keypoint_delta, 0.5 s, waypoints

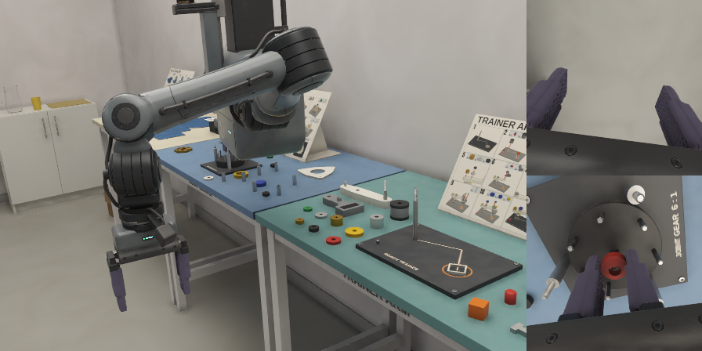R -175 519 2085, 0 100 -1, -91 0 -42, 26. L -211 429 775, 0 100 0, -92 0 -40, 94. Base. Camera 601, -2 30 95, 100 7 0

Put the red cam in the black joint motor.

R500506500476500489524500511 L501499499498500502498501502 B500500500
